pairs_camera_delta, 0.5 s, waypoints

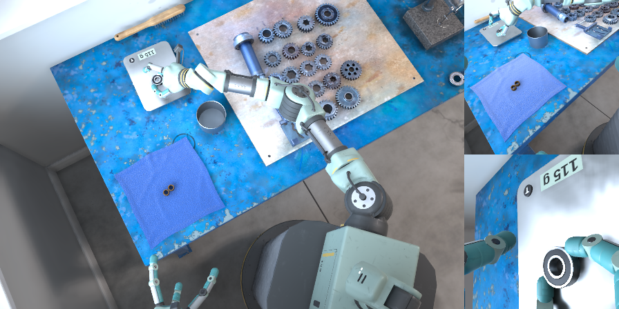R -257 -258 1398, -75 -15 65, 54 43 72, 51, tips 0 -36 147, 26 19 145, -26 19 145. L -119 286 1008, 13 -75 65, 94 -11 -32, 142, tips 0 82 147, 71 -41 147, -71 -41 147. Camera 1327, 1 -25 -97

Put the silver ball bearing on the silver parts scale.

R: position x=+45 y=+0 z=-73 rotation rx=+0.1 ry=-0.1 rz=+0.0 grip=+29 thumb thumb_x=+0 thumb_y=-12 thumb_z=+0 index index_x=+15 index_y=+5 index_z=+1 middle middle_x=-15 middle_y=+5 middle_z=+1 | L: position x=+0 y=+0 z=+0
